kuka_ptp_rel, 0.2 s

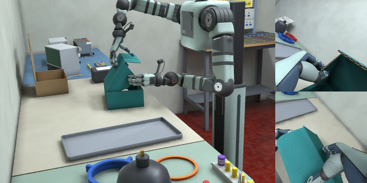R joints 107 20 82 97 69 -8 -18, 463 -2 204, -43 15 -89, 89 24 -39, 81, tips 12 -14 102, 17 90 104, 3 93 104, -11 93 100. L joints 2 23 119 115 -72 7 -96, 467 117 148, 88 -48 5, -47 -87 -12, 2, tips 13 -29 104, 17 -44 106, 3 -43 104, -10 -41 101. Torso joints 773. Base. Camera 824 1570 537, -25 -92 -29, -96 27 -5

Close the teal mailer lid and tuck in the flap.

R: SET_index({index_x 0.0, index_y 0.6, index_z -1.0})
L: GRIP(3.1)
L: SET_thumb({thumb_x 0.0, thumb_y 1.8, thumb_z 0.2})
L: SET_index({index_x 0.1, index_y -2.8, index_z 0.6})
L: SET_middle({middle_x -0.1, middle_y -2.8, middle_z 0.2})
L: SET_ring({ring_x -0.1, ring_y -3.0, ring_z 0.1})
